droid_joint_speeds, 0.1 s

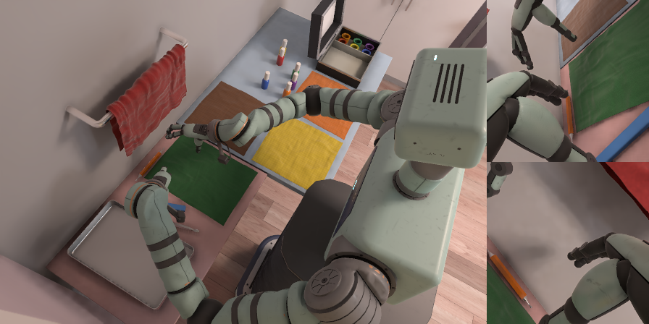R joints 51 29 -52 102 27 -79 82, 563 -18 132, 39 10 -92, 89 23 40, 81, tips 13 -10 103, 18 89 104, 3 90 105. L joints 39 30 -14 100 89 -101 -4, 521 146 134, 15 1 -99, -36 93 -4, 81, tips 13 10 103, 18 -89 104, 3 -90 105. Torso joints 268. Base. Camera 219 419 969, 16 -49 -86, -87 -48 11

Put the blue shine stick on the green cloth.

[0.01, 0.00, 0.00, -0.02, 0.00, 0.01, 0.00, 0.04, 0.021, 0.089, 0.010, 0.000, -0.029, 0.010, 0.000, -0.099, 0.000, 0.01, 0.00, 0.00, -0.02, 0.00, 0.00, -0.01, 0.00, 0.000, 0.000, 0.000, 0.000, 0.000, 0.000, 0.000, 0.000, 0.000, 0.000, 0.000, 0.000, 0.00]
